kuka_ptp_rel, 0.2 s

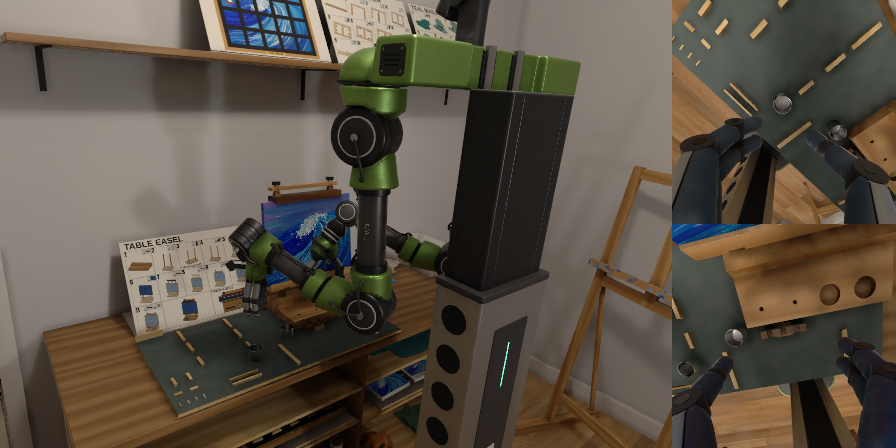R joints -33 2 110 28 -82 131, 431 60 177, 8 0 -100, -10 -99 -1, 113, tips 0 -65 146, 12 65 146, -12 65 146. L joints 27 -11 124 38 -97 116, 393 304 177, 0 0 -100, 68 -73 0, 46, tips 0 32 146, 12 -31 147, -12 -31 147. Torso joints 697. Base. Camera -618 842 773, 75 -59 -29, -60 -79 6

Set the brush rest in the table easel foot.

R: PTP_REL {A1 0.08, A2 0.07, A3 0.00, A4 0.03, A5 -0.10, A6 -0.03}
R: GRIP(112.5)
L: PTP_REL {A1 0.15, A2 0.09, A3 -0.04, A4 0.05, A5 -0.12, A6 -0.07}
L: GRIP(47.1)
SET_torso({t1 -18.0})
